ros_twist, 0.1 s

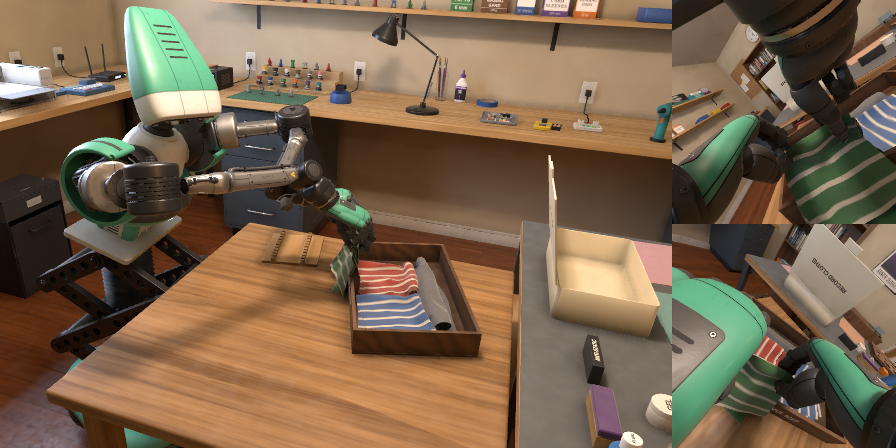R 652 -73 865, 9 6 -99, 96 25 10, 1, tips 16 40 123, 24 56 124, 6 56 124, -10 43 56, -22 42 51. L 631 14 874, 54 13 -83, -80 -21 -56, 0, tips 15 -42 122, 24 -56 125, 6 -56 124, -10 -43 56, -22 -41 51. Base. Camera 842 -1147 1425, -20 89 -42, 97 24 4

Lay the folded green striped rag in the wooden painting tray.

right_twist: {linear: {x: 0.064, y: 0.017, z: -0.037}, angular: {x: 0.09, y: 0.03, z: 0.00}}
right_gripper: {position: 0.000}
right_thumb: {thumb_x: 0.000, thumb_y: 0.000, thumb_z: 0.000}
right_index: {index_x: 0.000, index_y: 0.000, index_z: 0.000}
right_middle: {middle_x: 0.000, middle_y: 0.000, middle_z: 0.000}
right_ring: {ring_x: 0.000, ring_y: 0.000, ring_z: 0.000}
right_little: {little_x: 0.000, little_y: 0.000, little_z: 0.000}
left_twist: {linear: {x: 0.062, y: 0.016, z: -0.039}, angular: {x: 0.00, y: 0.00, z: 0.00}}
left_gripper: {position: 0.000}
left_thumb: {thumb_x: 0.000, thumb_y: 0.000, thumb_z: 0.000}
left_index: {index_x: 0.000, index_y: 0.000, index_z: 0.000}
left_middle: {middle_x: 0.000, middle_y: 0.000, middle_z: 0.000}
left_ring: {ring_x: 0.000, ring_y: 0.000, ring_z: 0.000}
left_little: {little_x: 0.000, little_y: 0.000, little_z: 0.000}
cmd_vel: {linear: {x: 0.000, y: 0.000}, angular: {z: 0.00}}
